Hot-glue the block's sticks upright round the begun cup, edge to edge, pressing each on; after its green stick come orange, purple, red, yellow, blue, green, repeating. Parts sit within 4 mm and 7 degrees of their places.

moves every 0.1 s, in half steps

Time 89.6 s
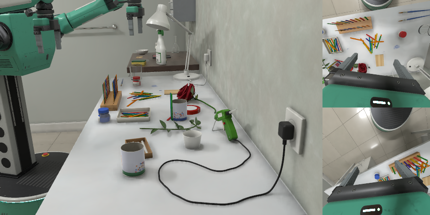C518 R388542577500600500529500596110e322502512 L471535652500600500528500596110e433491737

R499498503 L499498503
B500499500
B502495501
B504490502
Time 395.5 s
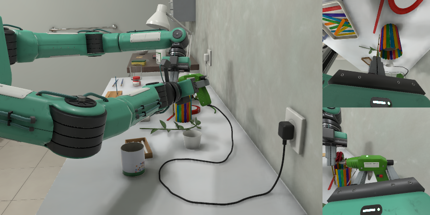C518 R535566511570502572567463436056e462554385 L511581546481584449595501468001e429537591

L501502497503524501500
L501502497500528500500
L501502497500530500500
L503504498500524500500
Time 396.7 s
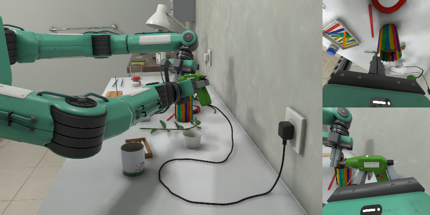C518 R535566511570502572567463436056e462554385 L513584547470584455585502447001e437538583

L501502497500468500500
L502502496500468500500
L503502498500466500500
L502498496500466500500
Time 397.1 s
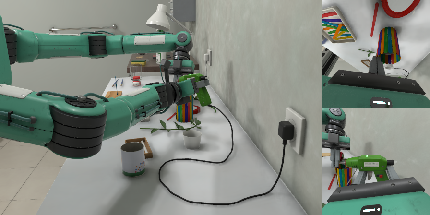C518 R535566511570502572567463436056e462554385 L514585547482584449595502470001e432539588

L501498497499470498500
L499498498499482498500
L499498498500494500529
hold
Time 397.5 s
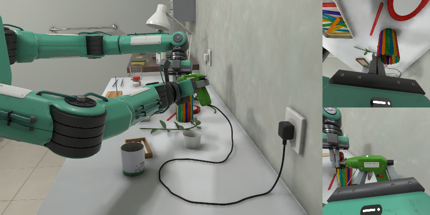C518 R535566511570502572567463436056e462554385 L515585547488584447598502481013e429540591

hold
hold
L497496499502500499500
L497498499504500500500
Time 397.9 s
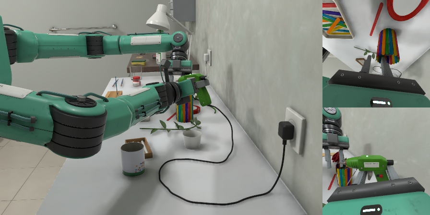C518 R535566511570502572567463436056e462554385 L515585547488584448598502481030e429539591

L497502499508500498500
L499506498518500494500
L498508501525500495500e503486498
L498510501529500495500e505482497
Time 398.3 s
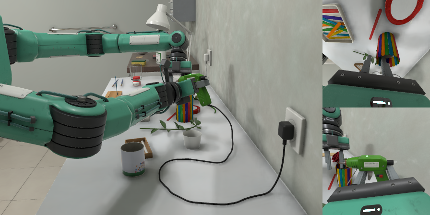C518 R535566511570502572567463436056e462554385 L515586547490590458598501481030e428538591

L500512500533500493500
L500514500534500492500
L501512502534500492500
L499512503534500492500
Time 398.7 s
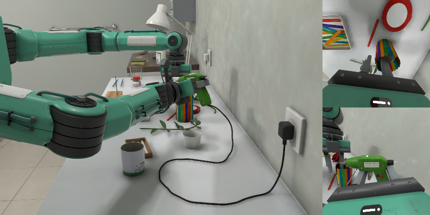C518 R535566511570502572567463436056e462554385 L515590548497599485598500481030e429535591

L499514503533500493500
L500530500523500496500
L499544498512500497500
L497542499506500499500
